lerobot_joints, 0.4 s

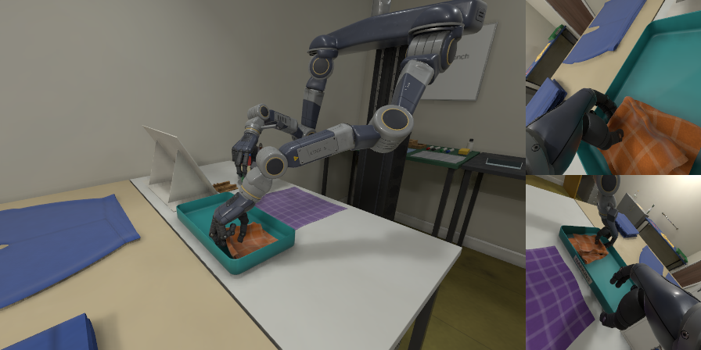R joints 48 14 -52 100 30 -71 -28, 487 -144 132, 7 5 -100, 83 55 9, 59, tips 15 10 124, 23 84 125, 6 84 125, -10 40 66, -22 39 59. L joints 6 52 -56 32 45 -39 -4, 664 76 33, -5 2 -100, -91 41 5, 28, tips 15 -25 124, 24 -69 125, 6 -69 125, -10 -41 65, -22 -39 60. Torso joints 671. Base. Camera 901 588 399, -52 -79 -32, -84 55 0
{"right_j1.pos": 48.3, "right_j2.pos": 13.6, "right_j3.pos": -51.8, "right_j4.pos": 100.3, "right_j5.pos": 30.4, "right_j6.pos": -70.7, "right_j7.pos": -27.8, "right_grip.pos": 61, "right_thumb_x.pos": 15.0, "right_thumb_y.pos": 10.0, "right_thumb_z.pos": 124.1, "right_index_x.pos": 23.2, "right_index_y.pos": 83.6, "right_index_z.pos": 125.0, "right_middle_x.pos": 6.3, "right_middle_y.pos": 83.8, "right_middle_z.pos": 125.1, "right_ring_x.pos": -10.2, "right_ring_y.pos": 40.5, "right_ring_z.pos": 65.6, "right_little_x.pos": -21.7, "right_little_y.pos": 39.2, "right_little_z.pos": 59.3, "left_j1.pos": 5.9, "left_j2.pos": 52.3, "left_j3.pos": -56.4, "left_j4.pos": 32.1, "left_j5.pos": 45.3, "left_j6.pos": -39.4, "left_j7.pos": -3.7, "left_grip.pos": 30, "left_thumb_x.pos": 15.2, "left_thumb_y.pos": -25.2, "left_thumb_z.pos": 124.0, "left_index_x.pos": 23.8, "left_index_y.pos": -68.7, "left_index_z.pos": 125.2, "left_middle_x.pos": 6.3, "left_middle_y.pos": -68.6, "left_middle_z.pos": 125.1, "left_ring_x.pos": -9.9, "left_ring_y.pos": -41.1, "left_ring_z.pos": 65.1, "left_little_x.pos": -21.6, "left_little_y.pos": -39.3, "left_little_z.pos": 59.5, "t1.pos": 670.7, "forward.pos": 0.0, "left.pos": 0.0, "turn_left.pos": 0.0}

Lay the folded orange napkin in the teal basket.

{"right_j1.pos": 48.3, "right_j2.pos": 13.6, "right_j3.pos": -51.8, "right_j4.pos": 100.3, "right_j5.pos": 30.4, "right_j6.pos": -70.7, "right_j7.pos": -27.7, "right_grip.pos": 61, "right_thumb_x.pos": 15.0, "right_thumb_y.pos": 10.0, "right_thumb_z.pos": 124.1, "right_index_x.pos": 23.2, "right_index_y.pos": 83.5, "right_index_z.pos": 125.0, "right_middle_x.pos": 6.4, "right_middle_y.pos": 83.7, "right_middle_z.pos": 125.0, "right_ring_x.pos": -10.3, "right_ring_y.pos": 40.6, "right_ring_z.pos": 65.5, "right_little_x.pos": -21.4, "right_little_y.pos": 39.2, "right_little_z.pos": 59.3, "left_j1.pos": 10.5, "left_j2.pos": 51.6, "left_j3.pos": -57.9, "left_j4.pos": 41.0, "left_j5.pos": 44.5, "left_j6.pos": -44.0, "left_j7.pos": -3.5, "left_grip.pos": 30, "left_thumb_x.pos": 15.2, "left_thumb_y.pos": -25.3, "left_thumb_z.pos": 124.0, "left_index_x.pos": 23.7, "left_index_y.pos": -68.5, "left_index_z.pos": 125.2, "left_middle_x.pos": 6.3, "left_middle_y.pos": -68.4, "left_middle_z.pos": 125.1, "left_ring_x.pos": -9.9, "left_ring_y.pos": -40.1, "left_ring_z.pos": 65.8, "left_little_x.pos": -21.4, "left_little_y.pos": -39.6, "left_little_z.pos": 59.0, "t1.pos": 670.4, "forward.pos": 0.0, "left.pos": 0.0, "turn_left.pos": 0.0}
